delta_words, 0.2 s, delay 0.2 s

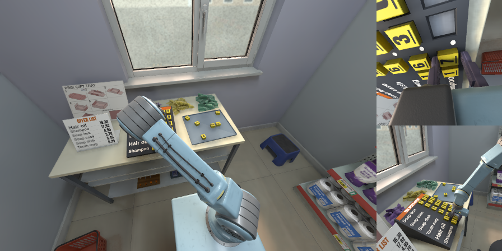R -189 685 483, -5 97 26, 20 26 -94, 38. Camera 732, 0 73 69, 100 0 0

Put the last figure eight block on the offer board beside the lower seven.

R right 21 up 28 away 1 tipnear 1 ccw 1 tipright 1 open 3
